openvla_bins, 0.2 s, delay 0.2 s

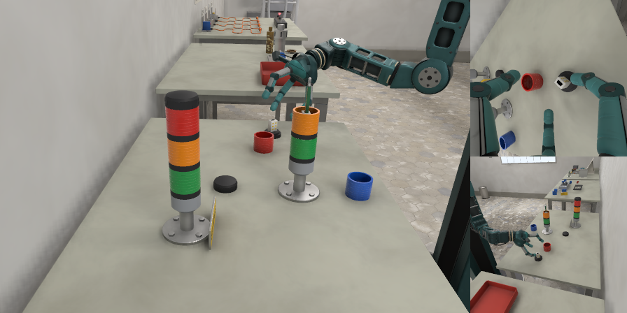R 122 -142 1093, -55 83 0, 63 42 65, 88, tips 0 -59 152, 42 24 152, -42 24 152. Base. Camera 424, 2 -91 -42

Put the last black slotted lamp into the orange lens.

128 128 129 128 128 128 152 128 128 128 128 128 128 128 128 128 128 128 128
